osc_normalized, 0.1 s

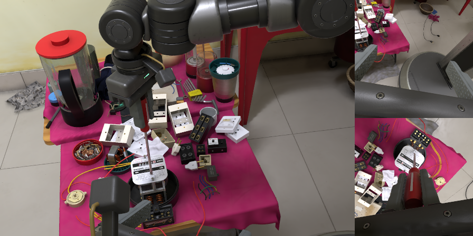R 430 -300 299, 0 0 -100, 61 80 0, 20. L 369 45 428, -45 -74 -49, -87 50 5, 110. Camera 371 296 808, -1 -75 -66, -99 8 -9

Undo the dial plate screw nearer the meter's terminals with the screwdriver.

[0.013, 0.002, -0.003, 0.014, 0.002, -0.339, 1.00, 0.000, 0.000, 0.000, 0.000, 0.000, 0.000, -1.00]
